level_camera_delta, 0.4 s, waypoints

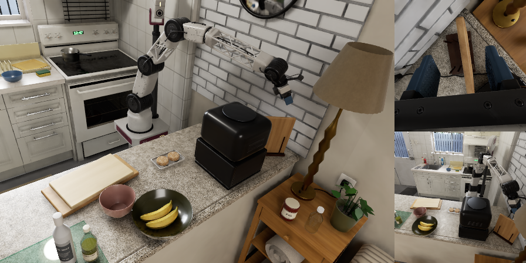R 559 605 1325, 56 83 5, 10 0 -100, 64. Camera 987, 6 55 83, 99 -12 0

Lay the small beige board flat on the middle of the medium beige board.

R499635500
